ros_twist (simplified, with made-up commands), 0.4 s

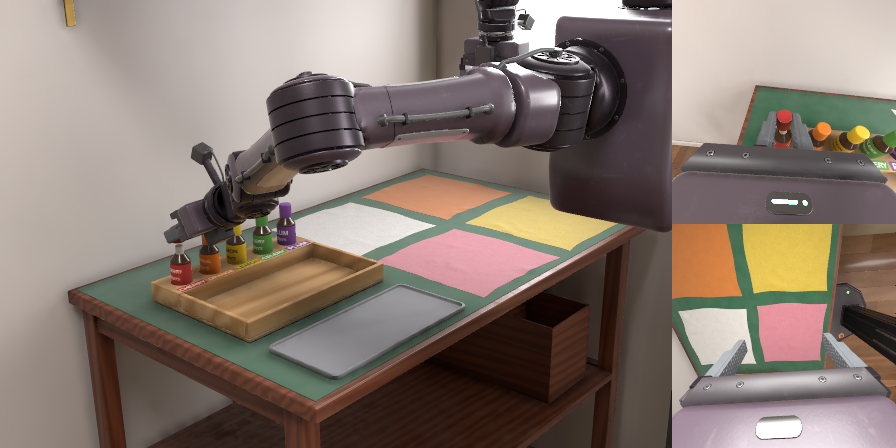R 420 -210 262, 0 0 -100, -100 -1 0, 110. L 653 346 123, 87 1 -50, 1 -100 0, 21. Base. Camera -446 1172 598, 64 -70 -33, -74 -67 -3

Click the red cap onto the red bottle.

right_twist: {linear: {x: 0.000, y: 0.000, z: 0.000}, angular: {x: 0.00, y: 0.00, z: 0.00}}
right_gripper: {position: 0.110}
left_twist: {linear: {x: -0.001, y: -0.004, z: 0.000}, angular: {x: 0.00, y: 0.00, z: 0.00}}
left_gripper: {position: 0.011}
cmd_vel: {linear: {x: 0.000, y: 0.000}, angular: {z: 0.000}}
